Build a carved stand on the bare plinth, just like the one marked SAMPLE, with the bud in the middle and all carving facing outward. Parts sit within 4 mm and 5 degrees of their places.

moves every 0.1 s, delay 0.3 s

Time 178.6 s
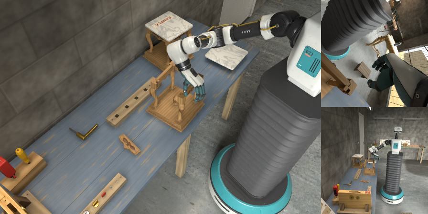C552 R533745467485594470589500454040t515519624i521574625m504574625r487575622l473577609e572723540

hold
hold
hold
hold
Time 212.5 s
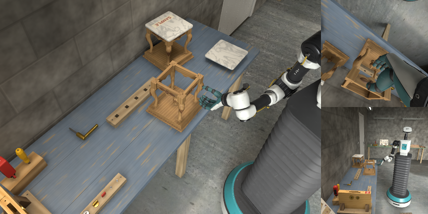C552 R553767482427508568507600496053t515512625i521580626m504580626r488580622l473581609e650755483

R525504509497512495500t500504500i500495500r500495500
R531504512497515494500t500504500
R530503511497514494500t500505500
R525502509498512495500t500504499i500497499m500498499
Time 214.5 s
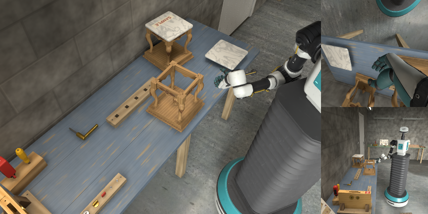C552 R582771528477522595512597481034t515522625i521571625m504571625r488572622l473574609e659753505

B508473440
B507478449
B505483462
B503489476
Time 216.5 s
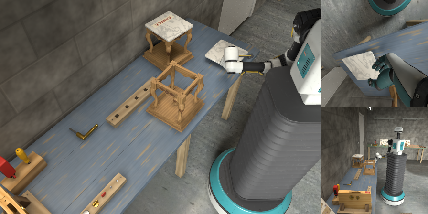C552 R596783565519527594498596473034t515522625i521571625m504571625r488571622l473574609e659755521

R488527507495518504500
R490523506495517504500
R492520506496516504500
R494516505497514503500
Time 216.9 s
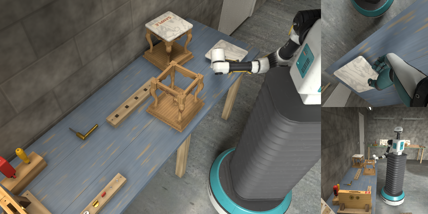C552 R590798569544536583484593468034t515522625i521571625m504571625r488571622l473574609e647754524

R495512503498511502500
R497506501
hold
hold
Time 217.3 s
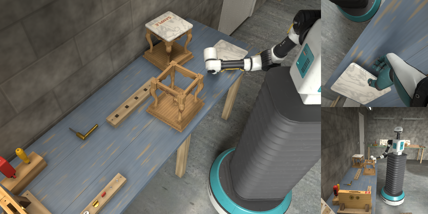C552 R588804570556540573476592468034t515522625i521571625m504571625r488571622l473574609e639753526

hold
hold
hold
hold
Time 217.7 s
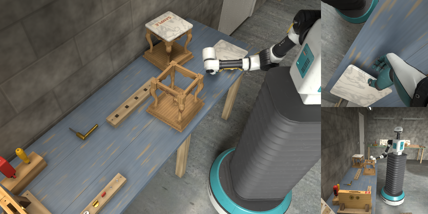C552 R588805570556540572475591468034t515522625i521571625m504571625r488571622l473574609e639753526

hold
R501499499
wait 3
R504502507
R508505515499500500500
R512503519
R513500517
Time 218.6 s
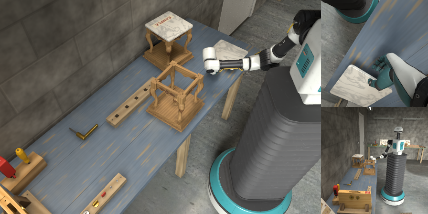C552 R588805570556540572475591468034t515522625i521571625m504571625r488571622l473574609e639752527

R514499517
R514498517
R514498516
R513498515
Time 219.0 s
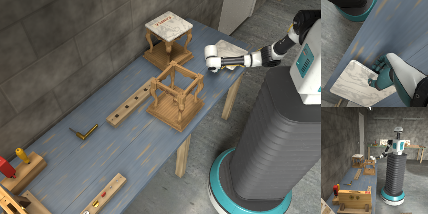C552 R594807579556541572475591467034t515522625i521571625m504571625r488571622l473574609e644750534

R508499509
hold
hold
R500498499
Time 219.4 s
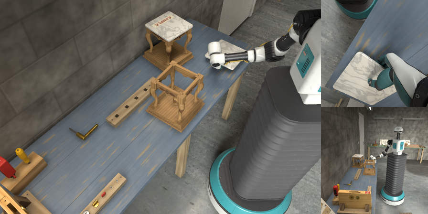C552 R598807585556541572475591467034t515522625i521571625m504571625r488571622l473574609e648747540

hold
Rt500506500i500496500m500496500r500495500l500495500
hold
Ri500495500m500496500r500494500l500495500
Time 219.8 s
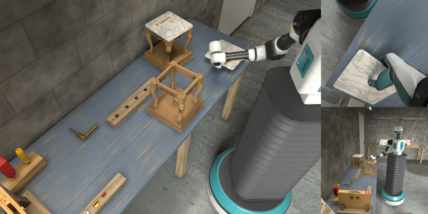C552 R598807585556541572475591467034t515522625i521571625m504571625r488571622l473574609e648747540

Rt499505500i500495500m500496500r500499500l500501500
Rt499505500i500495500m500496500
Ri500501500m500495500
Rt500505500m500501500l500501500
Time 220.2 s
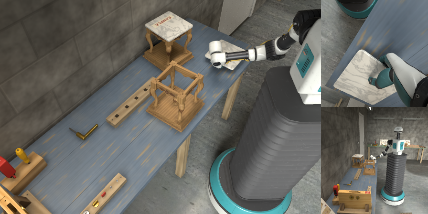C552 R598807585556541572475591467023t515529625i521566625m504567625r487567622l473569609e648747540

Rt501506498i500494499m500498499r500498499
Rt502517494i500487497m501495498r500496499l500499500
Rt503527488i499481494m501490496r500495498l500498500
R499497499502500499500t503529487i499481493m501490496r500495499
R499496498505500497500t503529487i499481493m500490496l500498500
R499495498507500495500r501495499
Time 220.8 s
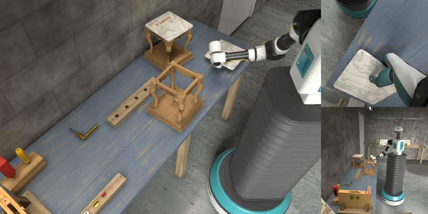C552 R598807585556541572475591467016t515534624i521565626m504566625r487567622l473571609e648747540

R499493498507500494500m500489496r501494498l500498500
R499493498508500494500t503526488i499480493
R499493498508500494500
R499494498508500494500
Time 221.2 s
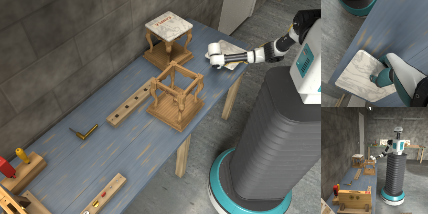C552 R598806585558532575481595474014t515536623i521565626m504566625r488567622l473569609e645749535

R499494498508500495500
R499495497508500495500r500496499l500498500
R499496497508500494500
R499496497508500494500
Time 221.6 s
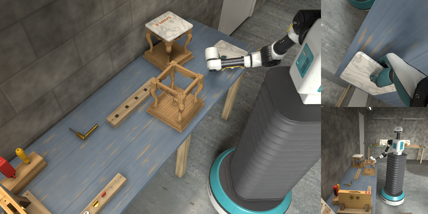C552 R598804585561520577488598483013t515536623i520564625m504565625r488566621l473568609e640751530

R499495497508499494500
R499494497508499494500
R499494497508500494500l500498500
R499494497508500494500
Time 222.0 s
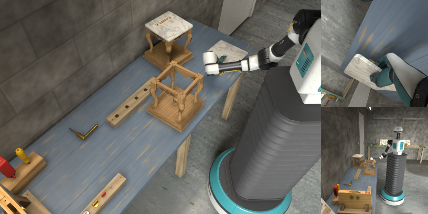C552 R598803585562508578496600494013t515536623i520564625m504565625r487565621l473566609e636752526

R499494497509500494500
R499493497509500494500
R500492497509500494500
R500491498509500493500l500499500
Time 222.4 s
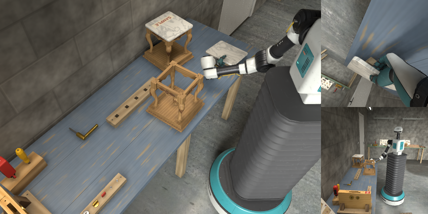C552 R597802584561495579504600504014t515535624i520565625m504565625r487565621l473564609e632753522

R500492499510500493500
R501492499510500493500
R501492499510500493500
R501491499510500493500
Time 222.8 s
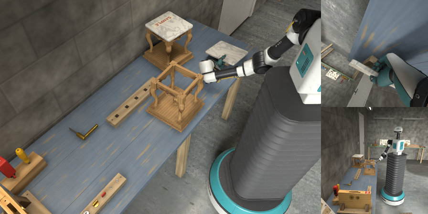C552 R597800583561482578512598513015t514535624i520565626m504566625r487566621l473564609e627752520

R500490499510499494500r501497499l500499500
R501491499509499495500
hold
R502494499505500498500
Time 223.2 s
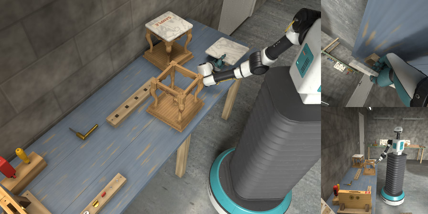C552 R596798583559469575520595523015t514535624i520565626m504566625r487566621l473563609e623751518

R502495499
R502495499504500498500
hold
R501495499504500499500
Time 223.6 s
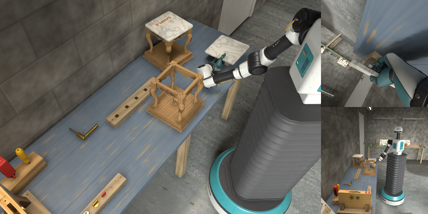C552 R596797583557464574522593528015t514535624i520565625m504566625r488566621l473563609e622751518

hold
hold
R502494500
Rt505527488r500497500l500498500
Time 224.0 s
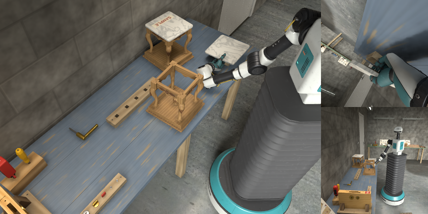C552 R596797583557463573523593529015t514535624i520565626m504566625r488566621l473563609e621751518

R501488500503498499500
R498476499503493499500
R497464498503489499500
R496456497503486499500
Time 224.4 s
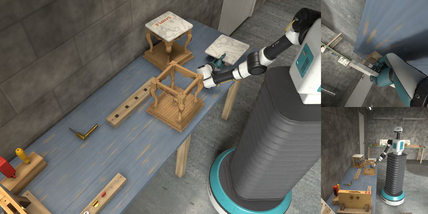C552 R596797583557463574523593529015t514535624i520565626m504567625r488566621l472562609e622751518

R495451498503485498500
R494449498503485499500
R494450498503485499500
R494452498503485499500
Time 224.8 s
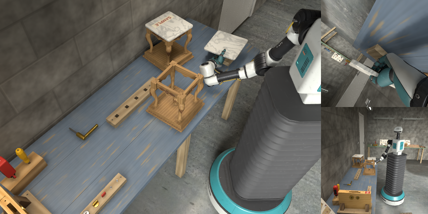C552 R594784583544465582518593531015t515535624i520565626m504567625r488566621l472562609e638755520

R493451499504485499500
R493451499504485500500
R491452500503484500500
R489455502503484500500
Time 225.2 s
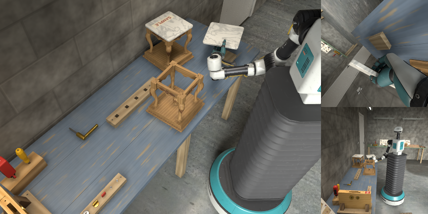C552 R590766582525466590511594532015t515535624i520565626m504567625r488566621l472561609e649754524

R485458506503485500500
R480462510503485501500
R476465514503485501500t505527488r500496499l500498500
R472469518503485501500
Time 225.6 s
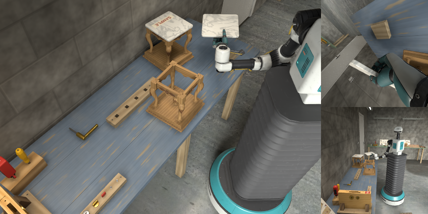C552 R586749583504466594504594534015t515535624i520565626m504566625r488566621l472561609e654752530

R472473518502486501500
R476478516502488501500
R483482511503492501500
R492489504503496501500
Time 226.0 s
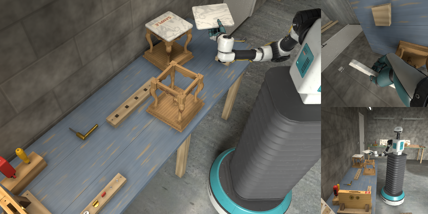C552 R574737590484467593497594533015t515535624i520565626m504566625r488566621l472561609e653746542

hold
hold
R501495499503500503500
hold
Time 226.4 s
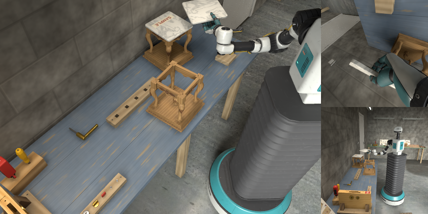C552 R568733594475468591494595532015t515535624i520565626m504566625r487566621l472561609e652742547

R501495500503500503500
hold
R501495499503500503500
hold
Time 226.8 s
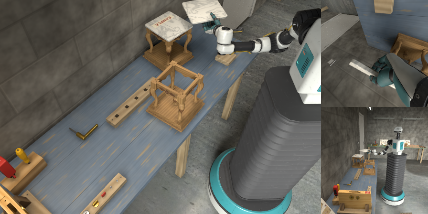C552 R568733594475468591493595532015t515535624i520565626m504566625r487566621l472560609e652742548

hold
hold
hold
R501494498
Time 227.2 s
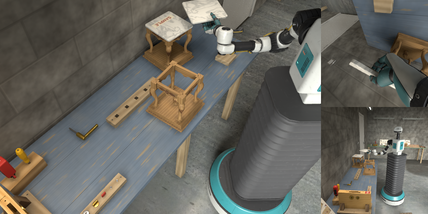C552 R568733594476467591492595532015t515535624i520565626m504566625r488566621l472560609e653742548

R501493498
hold
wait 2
B499501502
B496504510
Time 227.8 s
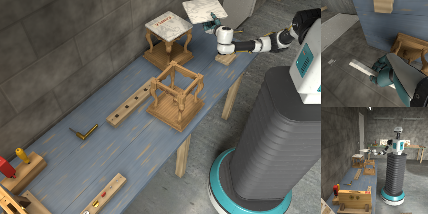C552 R568733594476467591492595532015t515535624i520565626m504566625r488566621l472560609e653742548

B492508522
B487512534
B483516545
B480520555
B476523563
